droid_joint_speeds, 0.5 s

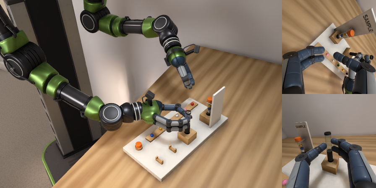R joints -31 14 58 109 -46 -26, 606 190 98, 83 55 0, 55 -83 0, 10, tips 0 -14 145, 12 13 146, -12 13 146. L joints 23 -19 120 53 -52 98, 497 302 104, 57 8 -81, 69 -58 43, 20, tips 0 19 129, 12 -18 130, -12 -18 130. Torso joints 654. Camera 1083 -224 709, -68 38 -62, 53 84 -7

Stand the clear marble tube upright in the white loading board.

[0.00, 0.10, -0.31, 0.18, -0.08, -0.27, 1.00, 0.000, 0.000, 0.000, 0.000, 0.000, 0.000, 0.000, 0.000, 0.000, 0.00, 0.00, 0.00, 0.00, 0.00, 0.00, 0.85, 0.000, 0.000, 0.000, 0.000, 0.000, 0.000, 0.000, 0.000, 0.000, 0.000]
